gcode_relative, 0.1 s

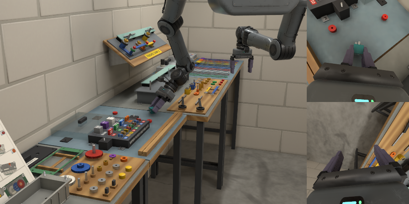R 503 -218 175, 0 0 -100, 0 100 0, 94. L 364 309 32, -20 68 -71, 96 27 -1, 27. Base. Camera -1393 677 610, 94 -20 -29, -21 -98 0

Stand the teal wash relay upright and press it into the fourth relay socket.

T2 G91 G1 X-0.1 Y1.5 Z1.4 A-4.3 B-1.2 C0.0 S0.0
